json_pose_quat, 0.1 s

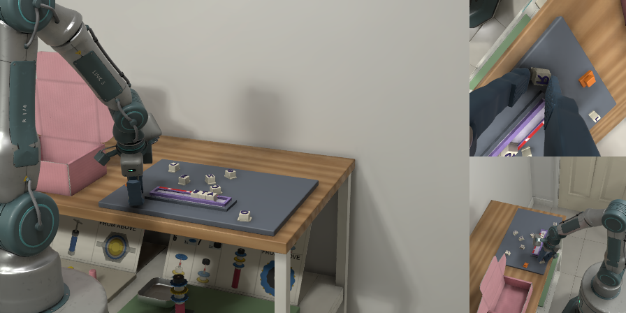R 418 -113 39, 38 10 -92, 89 25 39, 27. Base. Camera -1210 -671 739, 92 18 -34, 18 -98 -2
{"arm": {"position": [0.418, -0.113, 0.039], "rotation": [0.123, 0.593, 0.780, 0.158], "gripper": 0.027}, "base": [0.000, 0.000, 0.000]}

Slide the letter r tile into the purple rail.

{"arm": {"gripper": 0.016}}
